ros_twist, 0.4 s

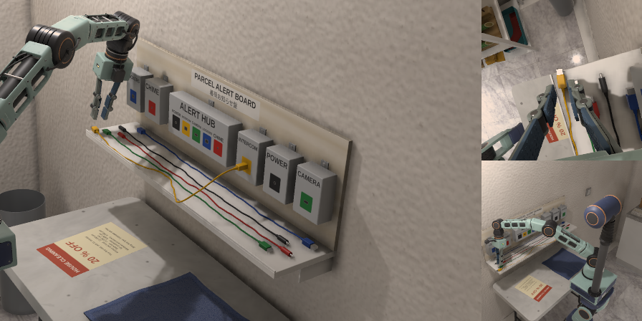R 563 396 67, -16 22 -96, 98 -5 -18, 22. Base. Camera -378 -1409 835, 58 70 -41, 79 -61 7

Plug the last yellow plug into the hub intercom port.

twist: {linear: {x: -0.010, y: 0.039, z: -0.083}, angular: {x: 0.01, y: -0.01, z: -0.18}}
gripper: {position: 0.022}
cmd_vel: {linear: {x: 0.000, y: 0.000}, angular: {z: 0.000}}
